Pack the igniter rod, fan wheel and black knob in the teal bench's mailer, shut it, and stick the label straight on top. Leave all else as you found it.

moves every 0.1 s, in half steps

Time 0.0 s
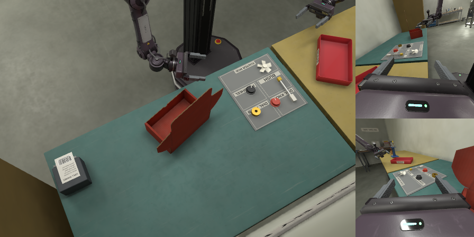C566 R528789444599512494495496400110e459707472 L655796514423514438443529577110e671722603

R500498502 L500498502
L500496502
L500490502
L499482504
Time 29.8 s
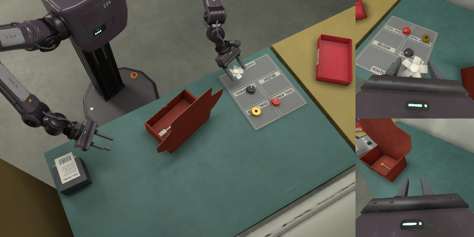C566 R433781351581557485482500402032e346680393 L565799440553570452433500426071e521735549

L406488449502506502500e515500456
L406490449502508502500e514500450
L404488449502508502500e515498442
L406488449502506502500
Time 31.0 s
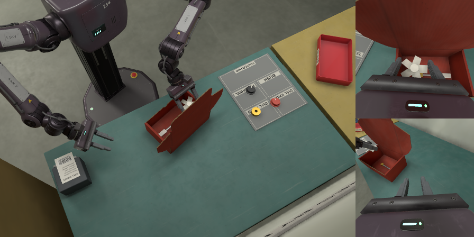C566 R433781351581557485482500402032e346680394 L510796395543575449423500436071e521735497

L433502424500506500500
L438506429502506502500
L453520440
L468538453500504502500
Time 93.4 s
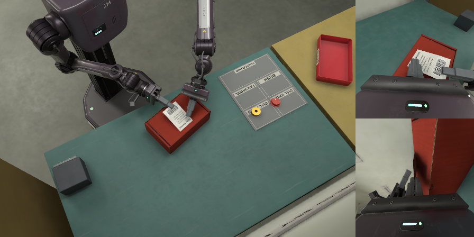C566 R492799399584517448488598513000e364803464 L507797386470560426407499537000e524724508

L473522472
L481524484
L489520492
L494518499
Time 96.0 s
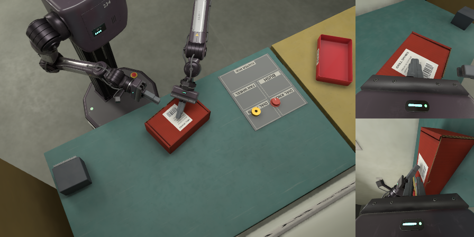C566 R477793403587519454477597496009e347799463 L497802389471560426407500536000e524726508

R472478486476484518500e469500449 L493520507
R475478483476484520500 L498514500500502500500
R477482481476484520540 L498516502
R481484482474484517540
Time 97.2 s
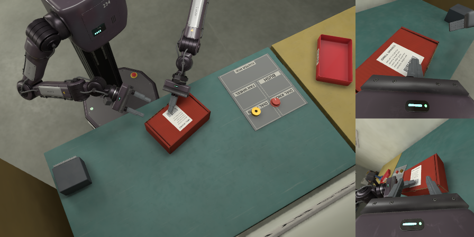C566 R465784391589535472455563437060e334793423 L488803396470559425407500537000e525727514

R486490479476484518500 L501516504
R486490479476484520500
R486490479476484520500 L502508502
R486490477476484518500 L504496501
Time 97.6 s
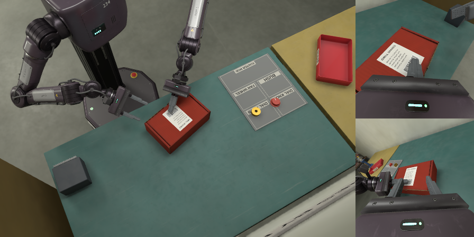C566 R462781385586544475456541420060e333786409 L489803396470559425407500537000e525727514

R486490479476484518500 L520486483
R487490483479486516500 L541478457
R488492488486490511500 L557482440
R491494492490494508500 L562498435e489502443
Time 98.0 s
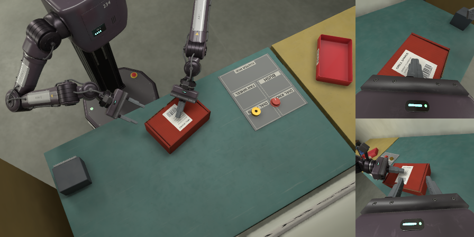C566 R460780381584549477461526412060e333779400 L497800388470560426407500537000e524726509

R496496497493496505500 L548510450
L525518476
L507518495
L502514502
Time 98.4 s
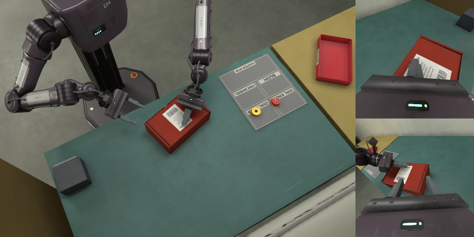C566 R459779381583550477462522410060e333778398 L503802380470559425407500537000e523728502

L499516504
R500502500
hold
hold
hold
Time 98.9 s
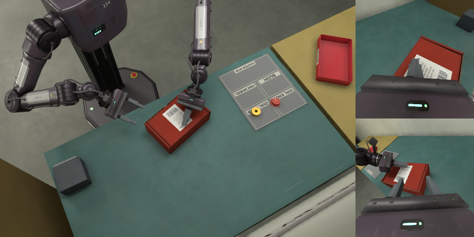C566 R459780381583550477462522410060e333778399 L504802380470559425407501537000e523728502

L498508508
L500500510504500499540
L503484515504500499540
L508464524502498500540
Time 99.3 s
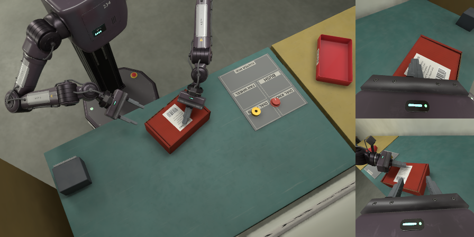C566 R460780381583550477462522410060e333778399 L504800382470560426407500537000e523727503

L514452543500500500540
L521454561500500500540
L529458573500500500540
L532460578500500500528
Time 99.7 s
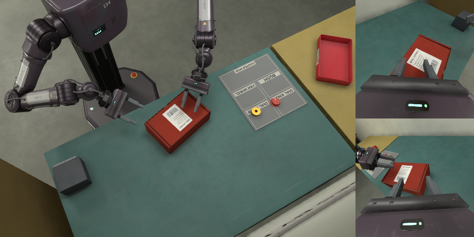C566 R459780381583550477462522410060e333778399 L510791395471560426407500537054e525721516

L531462579e499480579
L529464579e494482574
L527466572
L523470561
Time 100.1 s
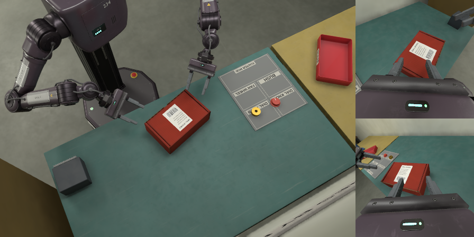C566 R459780381583550477462522410060e333778399 L516783411471560426407500536060e524718534

L516480544
L509488526
L504494513
hold
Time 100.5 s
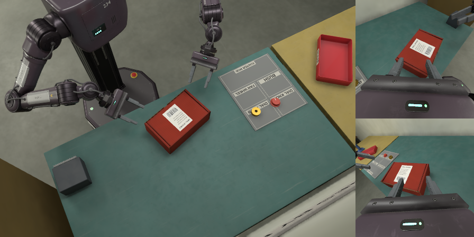C566 R460780381583550477462522410060e333778399 L518781417471560426407500537060e522718541

hold
hold
hold
hold
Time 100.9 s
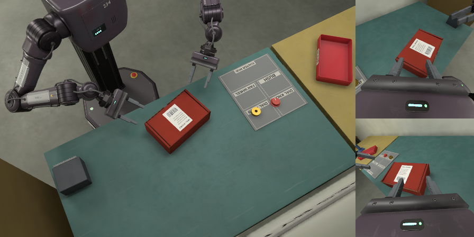C566 R459780381583550477462522410060e333778399 L518781416471560426407500537060e522718541

hold
hold
hold
hold
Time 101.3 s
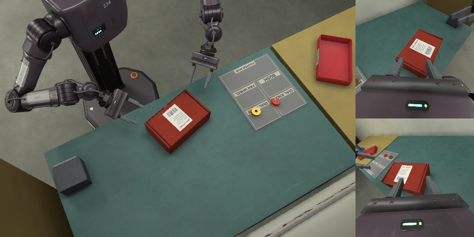C566 R459780381583550477462522410060e333778399 L518781416471560426407500537060e522718541

done
